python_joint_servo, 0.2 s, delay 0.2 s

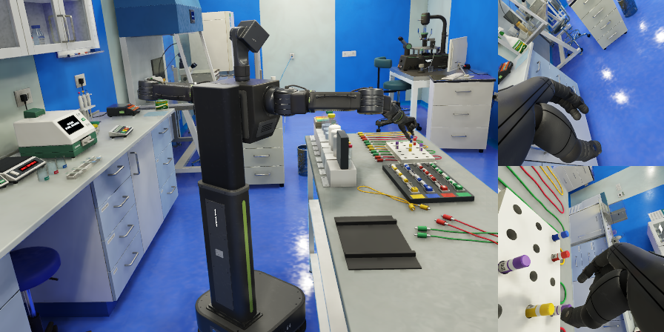R joints 91 66 -108 83 41 -37 36, 629 -482 90, 21 -41 -89, 98 10 19, 23, tips 12 15 105, 12 64 105, 6 36 62, -8 34 55, -18 33 50. L joints 79 126 -87 133 57 -62 66, 281 532 135, 0 1 -100, -67 -74 0, 36, tips 13 -15 105, 20 -64 105, 6 -64 105, -8 -34 55, -18 -33 50. Torso joints 744. Base. Camera -1220 -1184 614, 69 64 -32, 66 -75 -6
right.servo_j([1.582, 1.157, -1.877, 1.444, 0.720, -0.645, 0.634])
right.gripper.move(0.023)
right.move_thumb(0.012, 0.015, 0.105)
right.move_index(0.012, 0.064, 0.105)
right.move_middle(0.006, 0.036, 0.062)
right.move_ring(-0.008, 0.034, 0.055)
right.move_little(-0.018, 0.033, 0.050)
left.servo_j([1.370, 2.199, -1.515, 2.324, 0.990, -1.087, 1.150])
left.gripper.move(0.036)
left.move_thumb(0.013, -0.015, 0.105)
left.move_index(0.020, -0.064, 0.105)
left.move_middle(0.006, -0.064, 0.105)
left.move_ring(-0.008, -0.034, 0.055)
left.move_little(-0.018, -0.033, 0.050)
torso.move(0.744)
base.move(0.000, 0.000, 0.000)

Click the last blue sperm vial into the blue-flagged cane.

right.servo_j([1.594, 0.857, -1.973, 1.097, 0.831, -0.509, 0.265])
right.move_middle(0.006, 0.037, 0.062)
right.move_ring(-0.009, 0.034, 0.055)
right.move_little(-0.017, 0.033, 0.049)
left.servo_j([1.371, 2.200, -1.516, 2.324, 0.990, -1.086, 1.150])
